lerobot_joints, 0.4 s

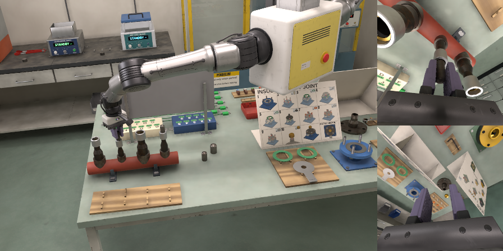R joints 17 117 -16 135 -69 74 2, 299 -420 530, 0 0 -100, 52 -85 0, 34. L joints 80 62 -118 73 97 -54 10, 501 535 211, 0 -1 -100, -1 100 -1, 17. Torso joints 560. Base. Camera -836 1116 1045, 70 -51 -50, -61 -79 -6
{"right_j1.pos": 17.1, "right_j2.pos": 117.1, "right_j3.pos": -16.4, "right_j4.pos": 134.8, "right_j5.pos": -69.3, "right_j6.pos": 73.9, "right_j7.pos": 2.3, "right_grip.pos": 36, "left_j1.pos": 80.5, "left_j2.pos": 62.3, "left_j3.pos": -117.5, "left_j4.pos": 73.4, "left_j5.pos": 97.1, "left_j6.pos": -54.1, "left_j7.pos": 10.3, "left_grip.pos": 18, "t1.pos": 560.5, "forward.pos": 0.0, "left.pos": 0.0, "turn_left.pos": 0.0}

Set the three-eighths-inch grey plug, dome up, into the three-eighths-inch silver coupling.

{"right_j1.pos": 17.2, "right_j2.pos": 117.1, "right_j3.pos": -16.5, "right_j4.pos": 134.8, "right_j5.pos": -69.3, "right_j6.pos": 73.9, "right_j7.pos": 2.2, "right_grip.pos": 36, "left_j1.pos": 78.7, "left_j2.pos": 61.4, "left_j3.pos": -117.2, "left_j4.pos": 71.9, "left_j5.pos": 97.4, "left_j6.pos": -52.8, "left_j7.pos": 9.9, "left_grip.pos": 12, "t1.pos": 560.5, "forward.pos": -0.1, "left.pos": 0.0, "turn_left.pos": 0.0}
